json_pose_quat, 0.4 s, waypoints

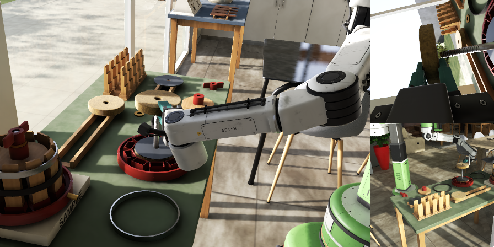R 820 -232 203, -21 -98 -1, 1 1 -100, 26. Base. Camera 1296 647 692, -47 -75 -47, -86 50 7
{"arm": {"position": [0.820, -0.232, 0.203], "rotation": [0.071, -0.077, -0.708, 0.698], "gripper": 0.026}, "base": [0.000, 0.000, 0.000]}

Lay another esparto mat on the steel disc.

{"arm": {"position": [0.819, -0.231, 0.138], "rotation": [0.073, -0.076, -0.710, 0.697], "gripper": 0.000}}
